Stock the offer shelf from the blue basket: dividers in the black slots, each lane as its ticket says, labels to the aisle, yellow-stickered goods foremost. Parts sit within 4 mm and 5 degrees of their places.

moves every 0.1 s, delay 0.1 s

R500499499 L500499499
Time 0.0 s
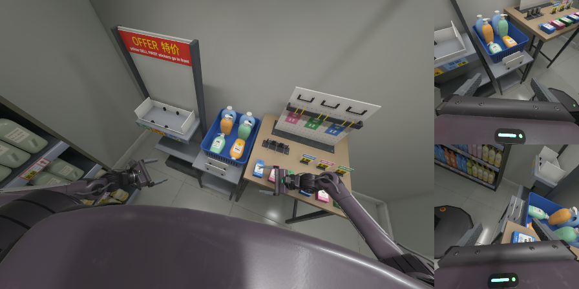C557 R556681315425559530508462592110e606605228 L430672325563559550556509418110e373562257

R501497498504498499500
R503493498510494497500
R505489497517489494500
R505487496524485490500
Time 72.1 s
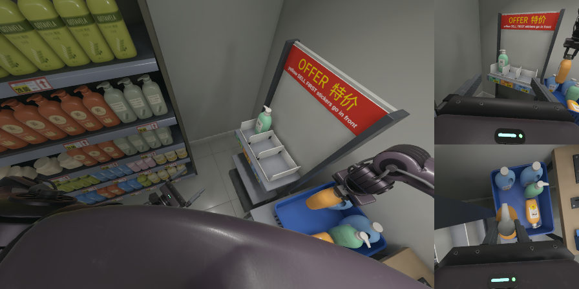C557 R617641288533594510532499405034e631550224 L477645304573500568568500427110e384586268

R463476518501480499500e499493523
R462476522501480499500
R461476525500480500500
R462476529500479500500e493483536 Le500500501
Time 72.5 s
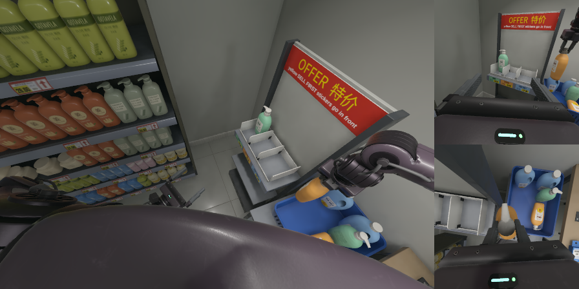C557 R600632297529594519559498420034e630548236 L477645304573500568568500427110e384586268

R463477532501479500500e490472537
R465477535501480499500e486467538
R466478537500481499500e482472539
R468479540501481499500e482480534
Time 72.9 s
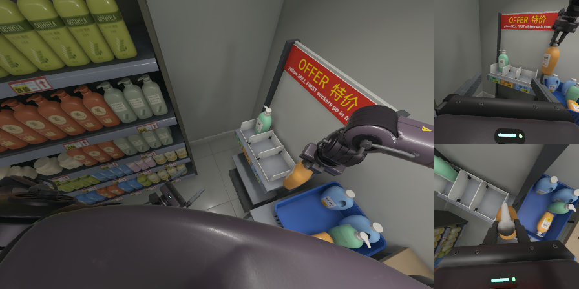C557 R585623312522594527582498443034e624535253 L477645303573500568568500427110e384586268

R469480542501481500500e482486530
R473482543501481500500e481490528
R476483545501481500500e481492526
R480486547501481499500e481494525
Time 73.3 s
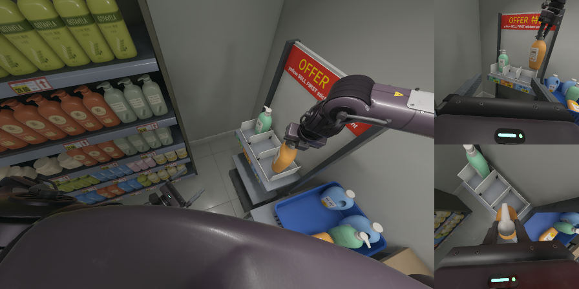C557 R571616334512594532596497473034e616530266 L477645303573500568568500427110e384586268

R485489549501481499500e481498524
R493495550501480499500
R502502549501480499500
R511513544502482499500
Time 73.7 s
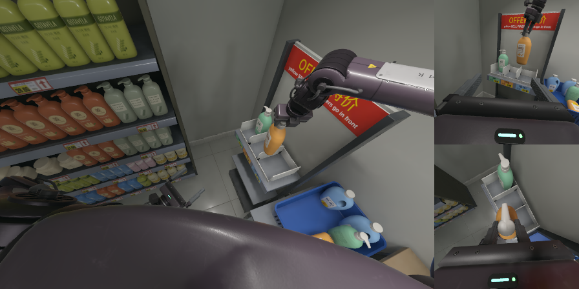C557 R568615357502594534600496504034e609531275 L477645303573500568568499427110e385586268

R518524536502484499500
R522533526501487499500
R522536518501489499500
R517534509501492499500
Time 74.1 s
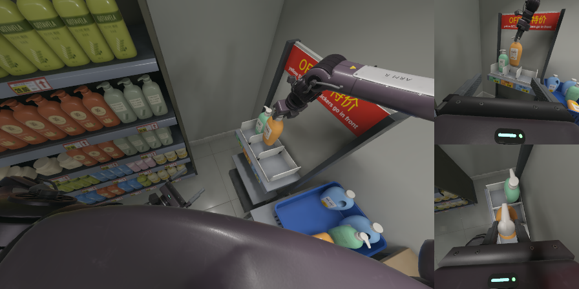C557 R574628370496594535597495523034e604539280 L477645303573500568568500427110e384586267

R513527504501495499500
R508518501500497500500
R506509498500498500500
R503503498
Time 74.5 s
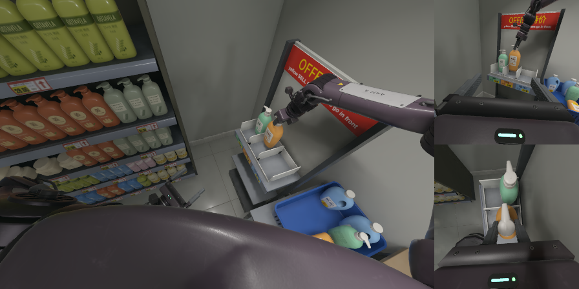C557 R579640373493594534595495532034e603545282 L477645303573500568568500427110e384586267

R502499498
hold
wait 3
R501495497
R501495497501500500500
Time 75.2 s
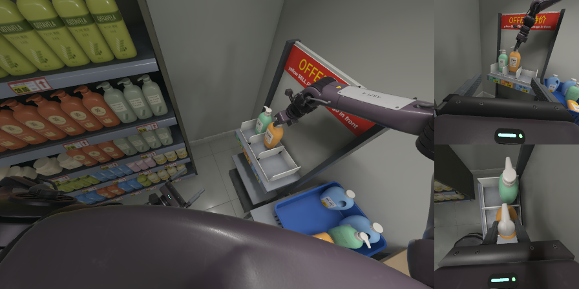C557 R580641373494594534595495531034e603545282 L477645303573500568568500427110e384586267

hold
hold
R503503499
R505510500500500500500
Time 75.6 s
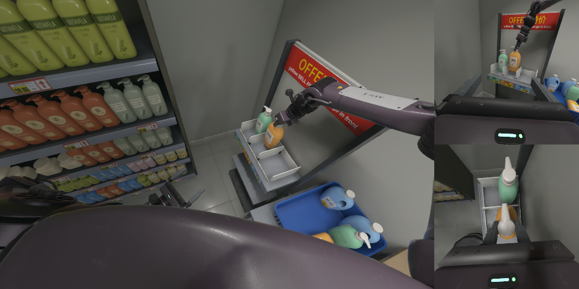C557 R580641373493593535595495531034e603546282 L477645303573500568568500427110e384586267

R506513499499500500500
R504511499
R502509498
R500507497
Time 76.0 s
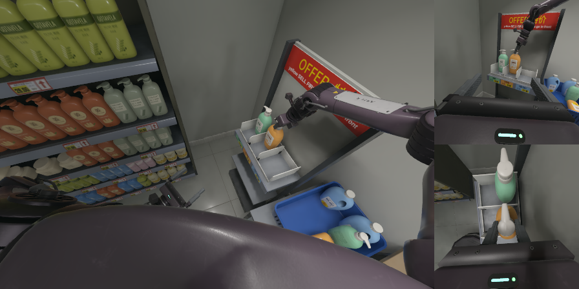C557 R582648374493594534595495532034e602550283 L477645303573500568568500427110e384586267

R500502498
R499499498
hold
R500497498
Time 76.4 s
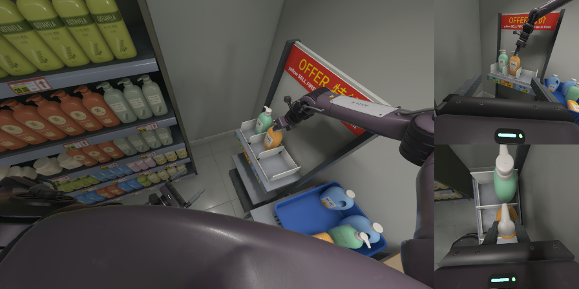C557 R582651374493594534595495532034e601551284 L477645303573500568568500427110e384586267

hold
hold
R500499498500500500530
hold
hold
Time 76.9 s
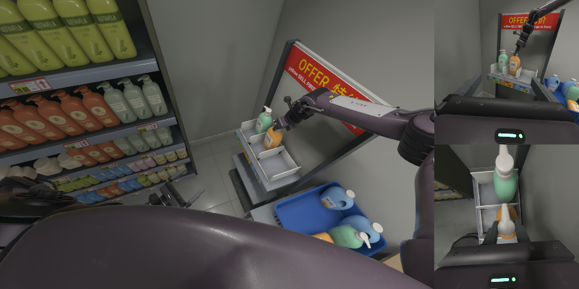C557 R582651374493594534595496532041e601551284 L477645303573500568568500427110e384586268

hold
hold
hold
R501499498
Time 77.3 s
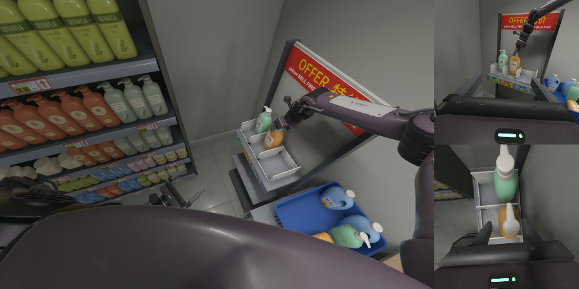C557 R582651374493594534595496532064e601551284 L477645303573500568568500427110e384586268

R501493497
R501486495
R501478492
R502474491
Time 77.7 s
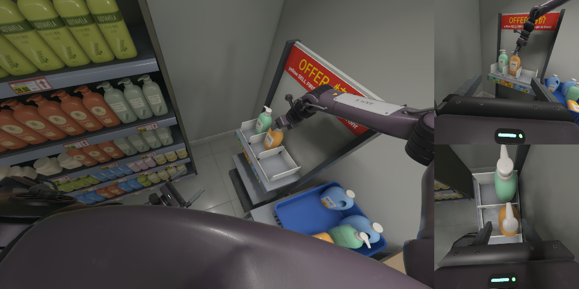C557 R583645372493594534595495532064e604548282 L477645303573500568568500427110e384586268

R502474492e505484495
R501479493
R500488495
hold
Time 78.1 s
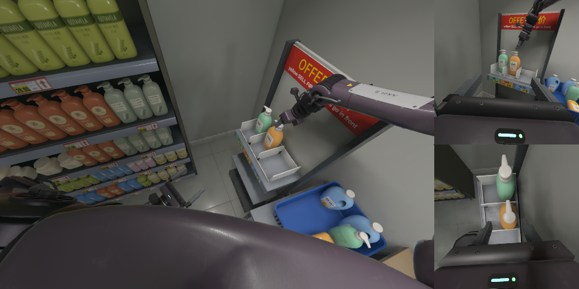C557 R583637370493594534595495532064e607542280 L477645303573500568568500427110e384586268

hold
hold
hold
hold
R501499490500502500500
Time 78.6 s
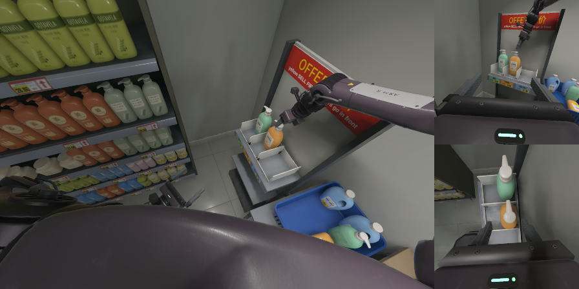C557 R583637370493594534595496532064e607542280 L477645303573500568568500427110e384586268

R501500479500504501500
R501507468500506502500
R502515459499508502540
R503522452499510503540
